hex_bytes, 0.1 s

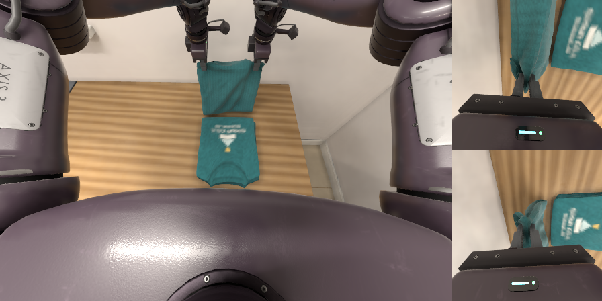R 120 394 566, 0 97 25, -1 25 -97, 13. L -87 394 567, 1 97 24, -1 24 -97, 11. Base. Camera 670, 0 90 43, 100 0 0

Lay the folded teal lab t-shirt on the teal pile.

7FC87881C800800800EA6801883819800800800ECF800800800
